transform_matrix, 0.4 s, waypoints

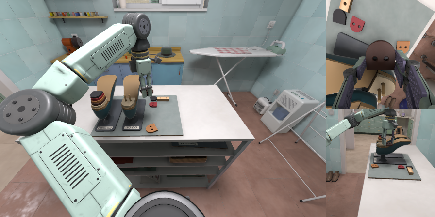R 704 99 1050, 0 0 -100, -89 -46 0, 53. Camera 240 2 1343, 75 2 -66, 2 -100 0
matrix: 0.461 -0.887 0.001 0.704 -0.887 -0.461 -0.002 0.099 0.003 0.000 -1.000 1.050; gripper: 0.053

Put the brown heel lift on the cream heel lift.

matrix: 0.165 -0.986 0.001 0.699 -0.986 -0.165 0.004 0.108 -0.003 -0.002 -1.000 1.060; gripper: 0.044
